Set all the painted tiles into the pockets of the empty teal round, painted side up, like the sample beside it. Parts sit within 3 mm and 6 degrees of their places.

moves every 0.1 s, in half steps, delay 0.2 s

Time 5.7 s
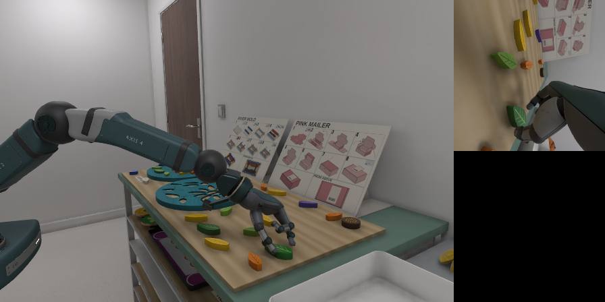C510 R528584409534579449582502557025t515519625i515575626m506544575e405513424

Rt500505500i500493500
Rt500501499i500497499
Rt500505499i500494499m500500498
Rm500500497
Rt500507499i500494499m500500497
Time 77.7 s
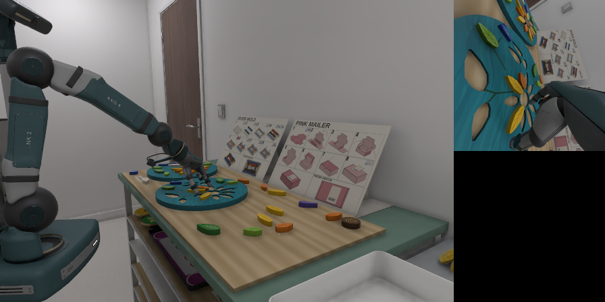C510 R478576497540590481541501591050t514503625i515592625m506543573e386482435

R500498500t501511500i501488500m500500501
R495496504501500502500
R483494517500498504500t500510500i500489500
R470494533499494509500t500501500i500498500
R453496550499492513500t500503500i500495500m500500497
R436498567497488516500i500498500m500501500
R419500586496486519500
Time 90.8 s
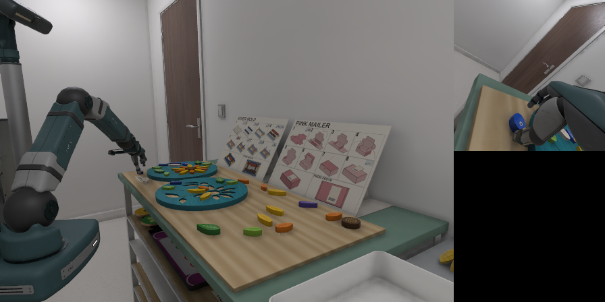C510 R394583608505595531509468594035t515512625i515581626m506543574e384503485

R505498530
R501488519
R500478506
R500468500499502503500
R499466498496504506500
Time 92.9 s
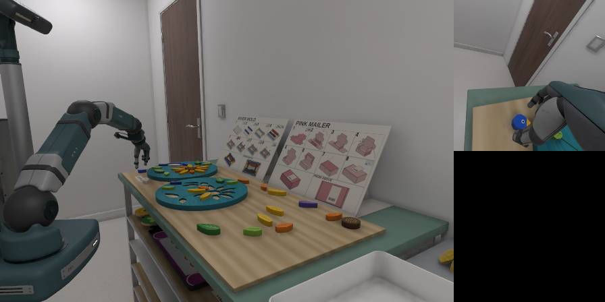C510 R393580612483598504534502594035t515512625i515581626m506543574e385512495

R496520500498486490500t500504500i500494500
R497520499498492494500t500504500i500494500
R500518500t500505500i500494500
Rt500505500i500494500
R500504500t500505500i500494500
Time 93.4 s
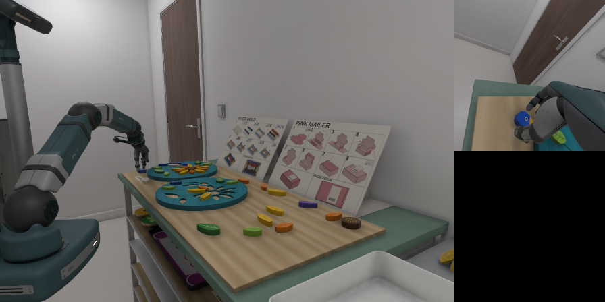C510 R392584612490600500523502597022t515520625i515571626m506543574e385514496

Rt500506500i500494500
Rt500506500i500494500
Rt500502499i500497499
Rt500506498i501494498m500500499
Ri501494498m500500497
Rt501507499i501493499
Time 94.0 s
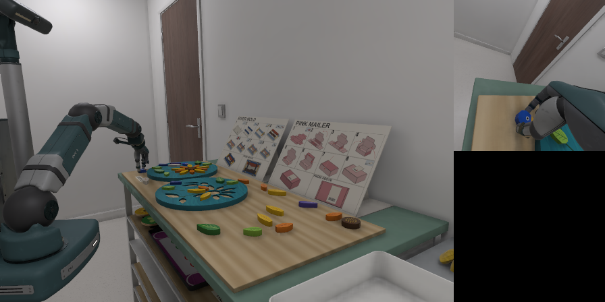C510 R392585612490600500523502597014t515525625i515566626m506543574e385515496

Rm500500497
Rm500500497
R499500498501502502500
R501500497503512507500m500500497
R501500497506522515500
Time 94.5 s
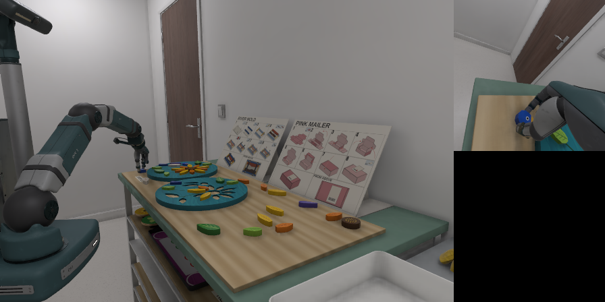C510 R392585612490600500523502597014t515525625i515565626m506544570e385515496

R503500497509536524500
R505500496514544531500
R506502493516542530500
R504500494516534526500
R503494497510520515500
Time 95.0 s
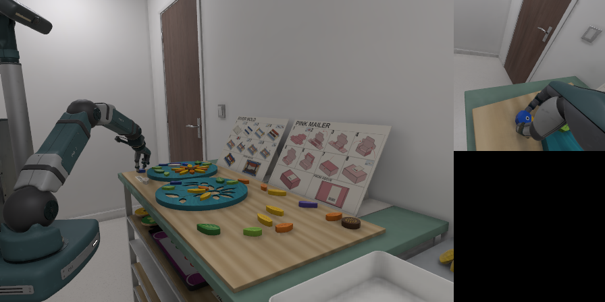C510 R392585612475596511546502589014t515525625i515565626m507544567e385511494

R502484499
R502470499
R504456494500500500500
R519452482500502500500
R537458467499504498500
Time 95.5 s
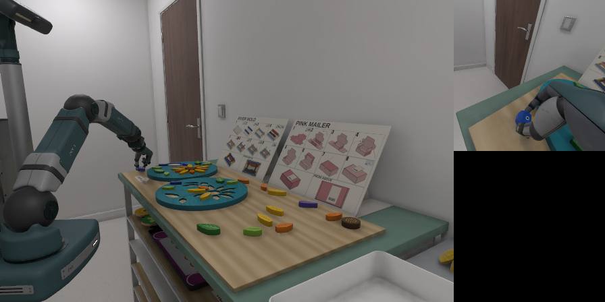C510 R393582612466591523560502580014t515525625i515565626m507544567e385508490

R561474447497508497500
R580488429497510497500
R598496414497514497500
R611500402496516495500
R624500393494520496500
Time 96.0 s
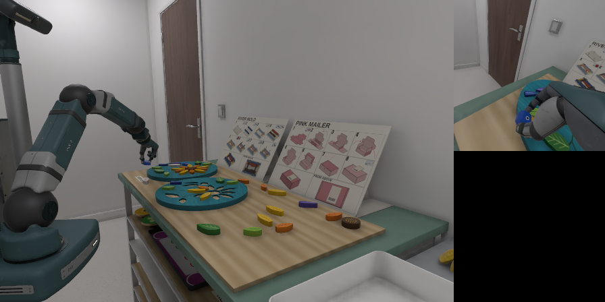C510 R405573601469592524564502577014t515525625i515565626m507544567e388500481

R633500388494522496500
R636500384494524496500
R638500384494524496500
R633500388494524496500
R626502392494524496500
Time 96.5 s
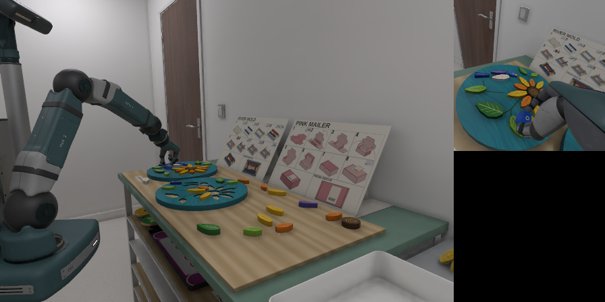C510 R437573573477594526577502563014t516525625i515565626m507544567e394491464

R612502402495522498500
R600502415495520498500
R580514433495514498500
R558524450497510499500
R534526470497506499500
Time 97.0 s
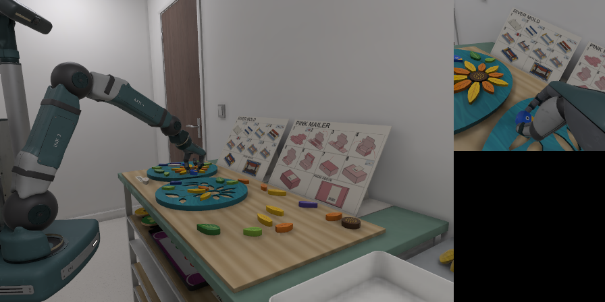C510 R469573546485595526589502545014t515525625i515565626m507544567e400489455

R516520485
R507510495
R504504499
hold
hold
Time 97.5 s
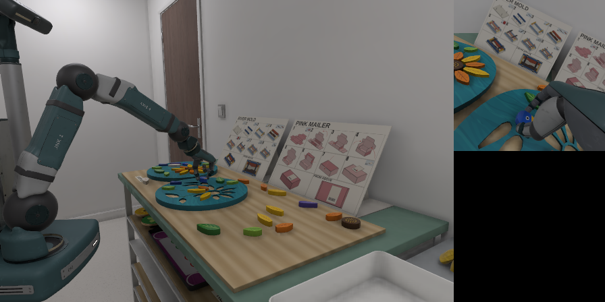C510 R475578541486596526591502541014t516525625i515565626m507544567e402489455

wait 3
R501502497502502499500
R503504497504504499500
R501508497504502499500
R502510499
R500512500
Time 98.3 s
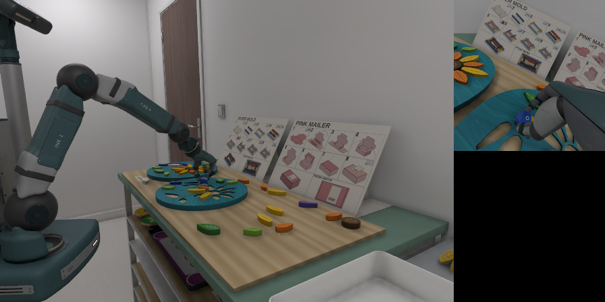C510 R475579540487595527591501540014t516525625i515565626m507544567e402489455

R500510500
hold
hold
hold
hold
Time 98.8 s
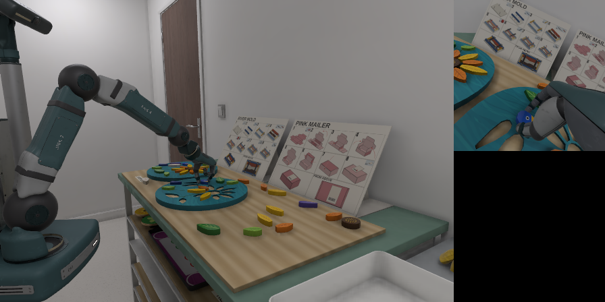C510 R476581540488595528592500540014t516525625i515565626m507544567e403490456

hold
R500498500t500503499i501497499
R500496500t500501500i500499500
R500490500t500498500i500502500
R500484500t500496500i500504500
R492480501498498501500t500490499i500512499m500500502
R478482504494492502500t500490499i500512499m500499503
R449488513484480504500t500495500i500508500m500500505
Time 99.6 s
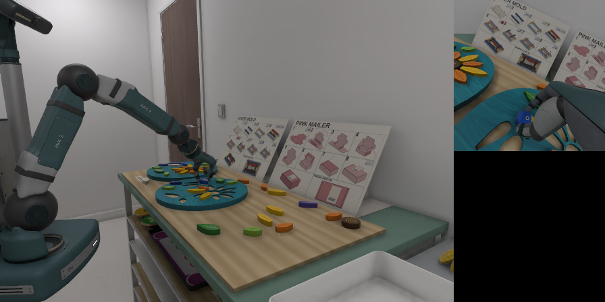C510 R476580540488595528592500540017t515523625i516567626m507544567e402489455

R419494522474466505500m500500505
R390498531468454506500t500501500
R369498537464444505500t500501500i500499500
R354500538464438505500
R350500540465436505500m500500501
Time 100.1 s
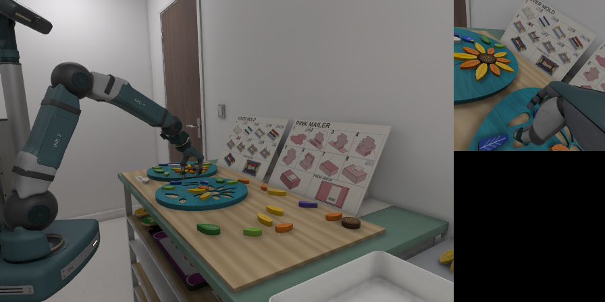C510 R456577544480598503576514563030t515516624i516578626m507543573e397488457

R358500537469440503500
R373502533474446504500
R402502524480458503500
R432502517486472503500
R463500510
